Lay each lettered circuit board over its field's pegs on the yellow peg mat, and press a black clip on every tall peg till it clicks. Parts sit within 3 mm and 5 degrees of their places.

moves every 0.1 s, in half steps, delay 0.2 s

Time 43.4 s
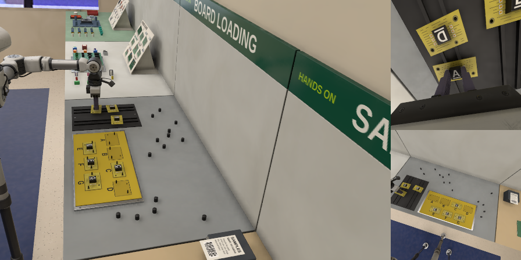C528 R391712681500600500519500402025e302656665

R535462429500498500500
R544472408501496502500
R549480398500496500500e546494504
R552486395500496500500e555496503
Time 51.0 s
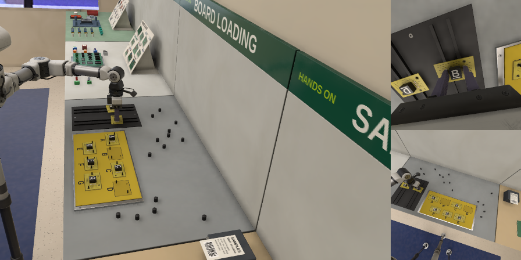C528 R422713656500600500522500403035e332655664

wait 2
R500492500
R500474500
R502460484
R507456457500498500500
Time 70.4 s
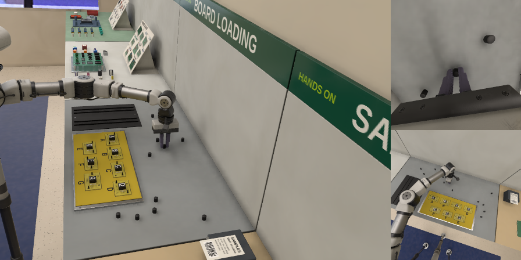C528 R485716604500600500404500471014e396655617

R485458495
R461450487
R433452481
R408462473
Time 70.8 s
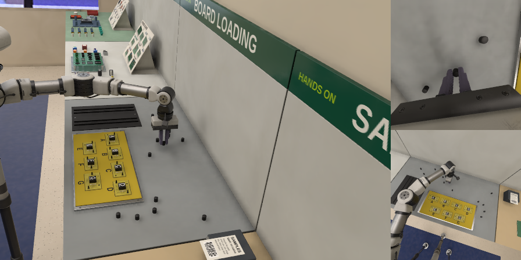C528 R484710603500600500404500471014e396653618

R395472467e440500578
R388480464
R388488464
R388488464
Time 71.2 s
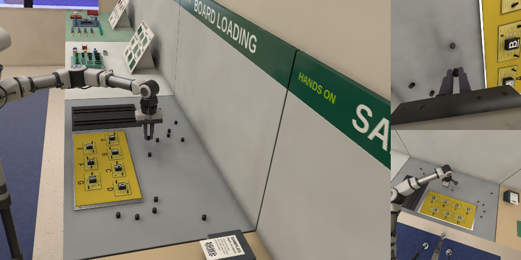C528 R465703597501600501404501471014e385650634

R386494464
R386498464
R388502464
R388504464
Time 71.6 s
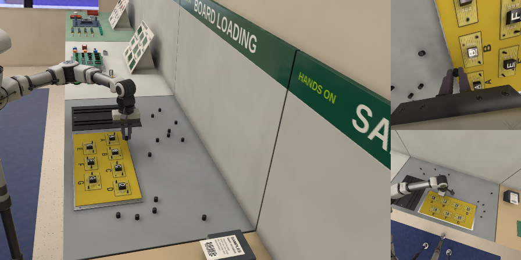C528 R442701590501600500404501471014e373650645

R395508465e461510528
R408510471
R429514478
R451516484
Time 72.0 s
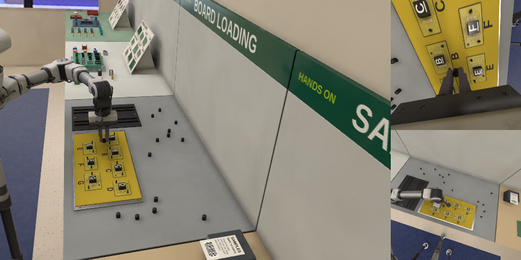C528 R420702582501600500404501471014e364651652

R472512489
hold
hold
hold
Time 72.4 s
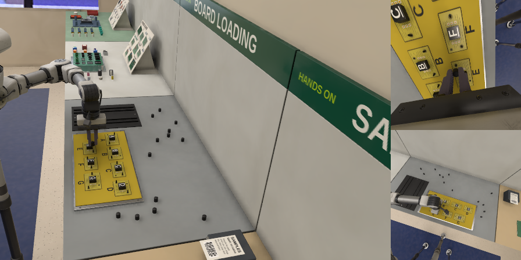C528 R411704580500600500404500471014e361652654

hold
hold
R502516499
R502532499
R502536499
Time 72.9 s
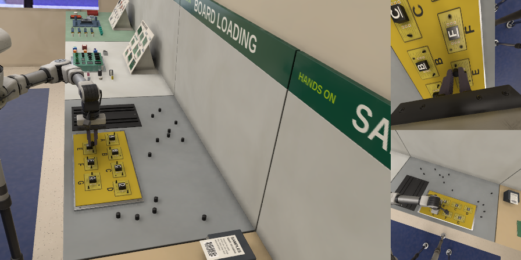C528 R411704579500600500404500471014e361652654

R500530500
R500528500e498522501
R500528500
R500518500
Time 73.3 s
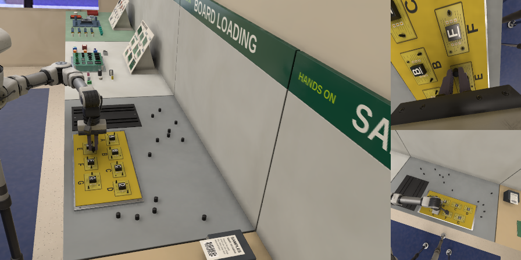C528 R412711579500600500404500471014e361655654

hold
R500504500
R500496500
R500494500
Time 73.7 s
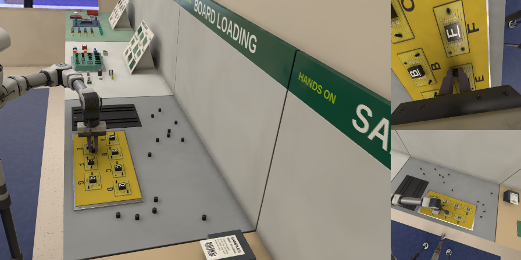C528 R411713579500600500404500471014e361658654

hold
hold
R500492500499500498514
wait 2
R502492499502500499500
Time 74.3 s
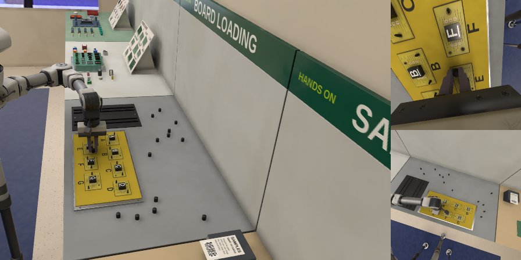C528 R411713579500600499404499471014e361657654

hold
R500498500
R498494501
R498476501
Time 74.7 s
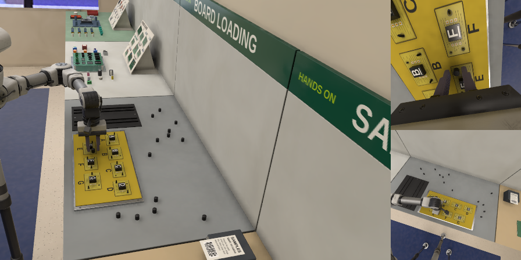C528 R412711579500600500404500471028e361657654

R514464510
R542468525
R568478538
R585486549
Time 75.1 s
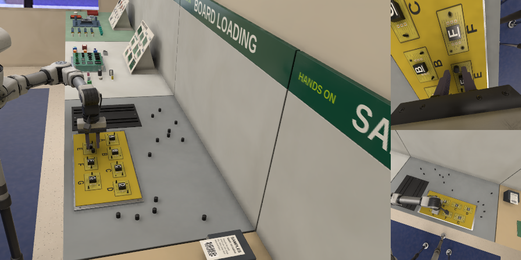C528 R412707580500600500404500471028e361654654

R593490552
R595494554
R596498555
R596500555
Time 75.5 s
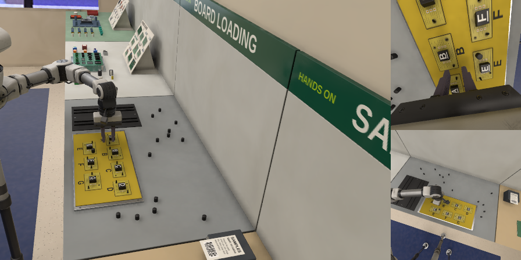C528 R428704589500600500404500471028e364652652

R598502555
R598502555
R598506555
R595508554
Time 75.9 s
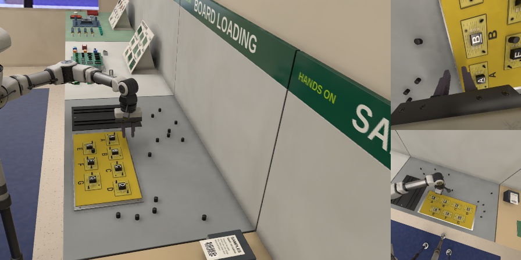C528 R448704600499600500404499471028e371651647

R589512549
R577516544
R560518533
R541520523
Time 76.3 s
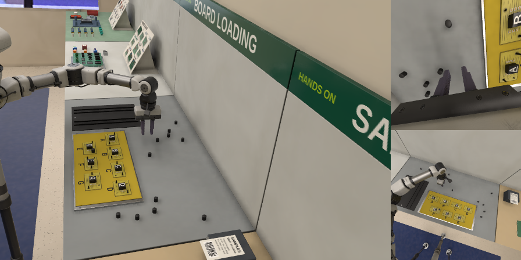C528 R467705612500600500404499471028e381651638

R522516513
R508508505
hold
hold
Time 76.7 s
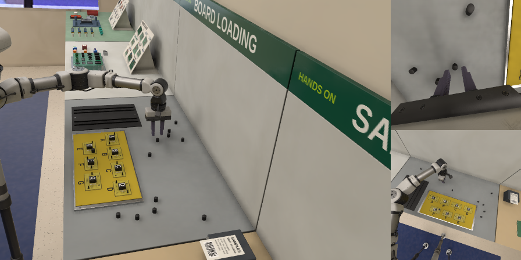C528 R476709617500600500404500471028e387652631

hold
hold
R502518499
R502536499
R501540497
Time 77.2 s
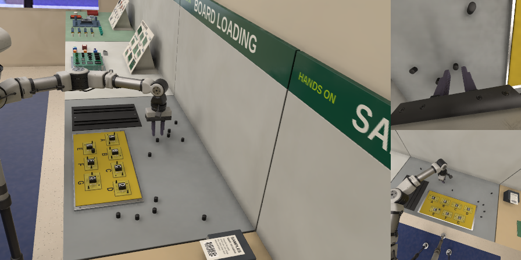C528 R476709617500600500404500471028e387652631

R502530499
R500516500
hold
hold
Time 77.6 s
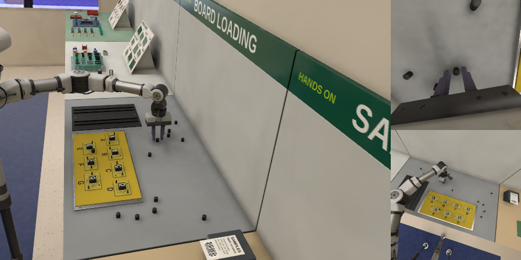C528 R477715617500600500404500471028e388655630

hold
R500500500500500500473
hold
hold
hold
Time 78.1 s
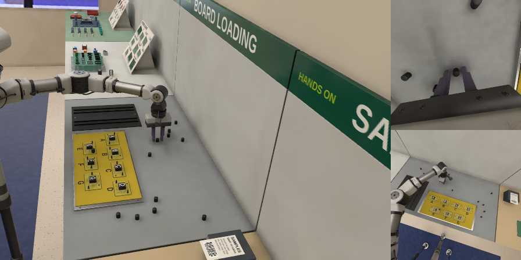C528 R477716617500600500404500471028e387656631

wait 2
R500496500
R500482500
R497466497
R479454484
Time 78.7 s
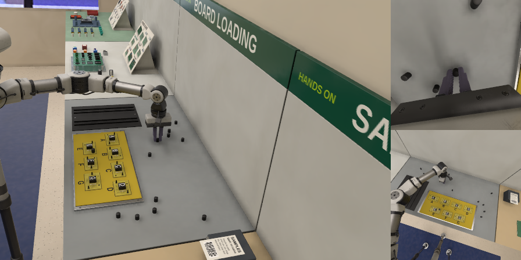C528 R477716617500600500404500471014e387656631

R458452469e472486534
R435460454
R422468442
R414478437
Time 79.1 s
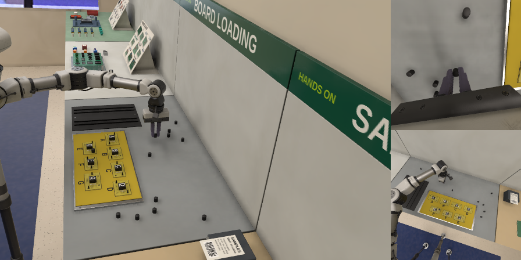C528 R473708614501600501404501471014e385652634

R411482435
R409488436
R409492436
R410496433499500503500
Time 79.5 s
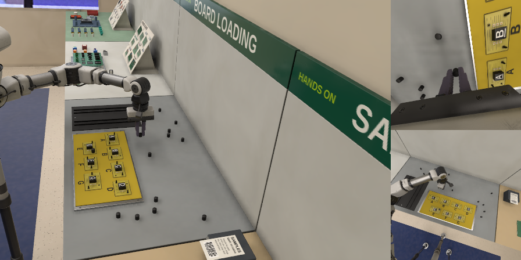C528 R456702601501600501404501471014e376651643

R410498433
R410498433
R409500434
R410504433e495508504
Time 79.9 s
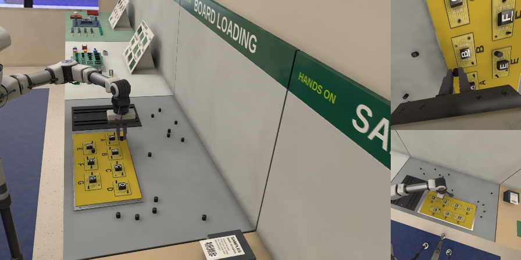C528 R438701588501600500404501471014e371650647

R413508435e500508500
R422510442e505506496
R435512452e507504495
R452512465e507506495
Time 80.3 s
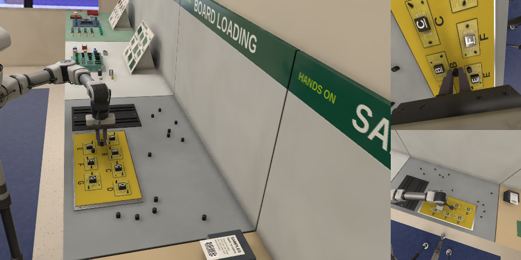C528 R420702574501600500404501471014e369651649

R470514477e507512495
R488508490e503510497
Re502504499
hold
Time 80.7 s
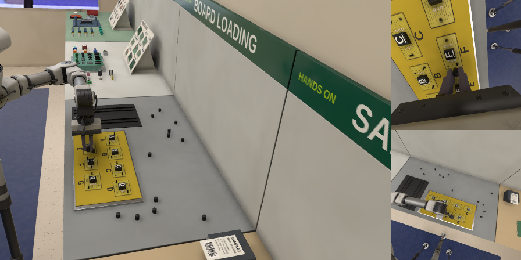C528 R409704567500600500404500471014e370652648

R500500500
hold
hold
hold
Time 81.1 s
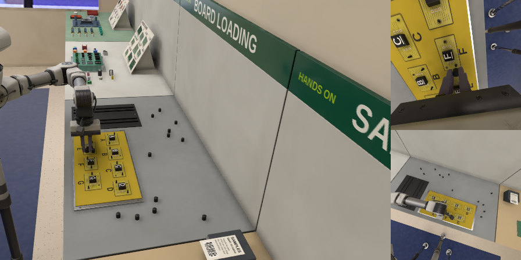C528 R409704566500600500404500471014e370653648

R500516500
R500530500
R500536500
R500530500
R500530500
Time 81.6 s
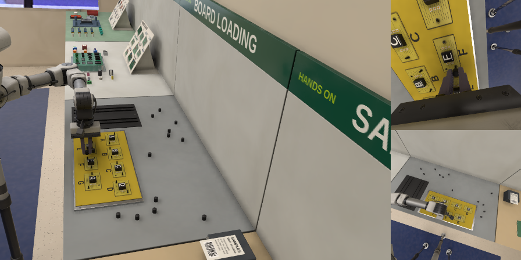C528 R409708566500600500404500471014e370654648

R500526500
R500518500
R498512501
R498504501
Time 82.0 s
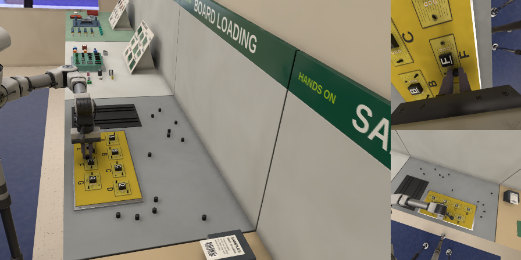C528 R409713566500600500404500471014e370657648

R498496501
R498494501
hold
hold
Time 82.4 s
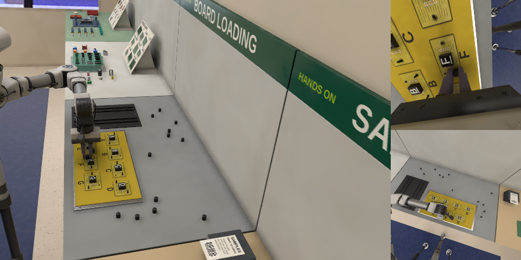C528 R409713566500600500404500471014e370657648

R500494500500500500514
hold
hold
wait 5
R498492501
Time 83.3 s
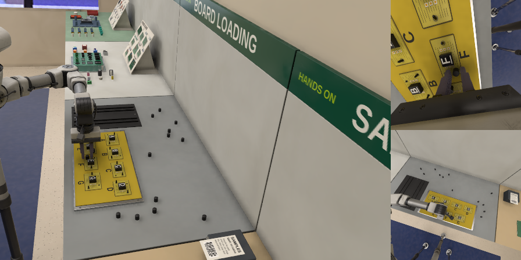C528 R409712566500600500404500471028e370656648

R498474501
R517464504
R547468512
R575478523
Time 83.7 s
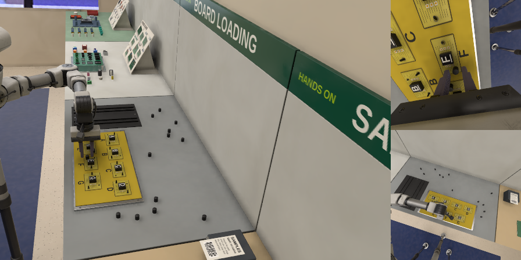C528 R408710566500600500404500471028e370655648

R595486530
R606490530
R608496532
R608498532
